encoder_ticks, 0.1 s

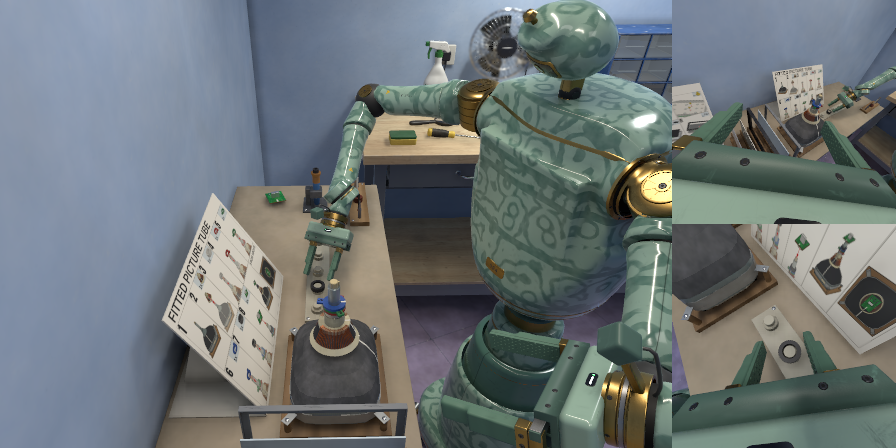R joints 81 64 -115 108 -143 14 28, 483 -238 847, 51 50 -70, 71 -70 1, 53. L joints 56 34 25 82 141 -141 -173, 533 393 1210, 49 -81 -31, -87 -50 -7, 110. Torso joints 338. Base. Camera 798 645 1620, -32 -77 -56, -92 38 -1
2974,2778,738,3280,426,2208,2362,53,2687,2435,2330,2983,3649,445,83,110,338,0,0,2048

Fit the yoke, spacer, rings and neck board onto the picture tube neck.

2948,2773,760,3267,449,2205,2329,53,2687,2436,2330,2983,3649,445,83,110,338,0,0,2048
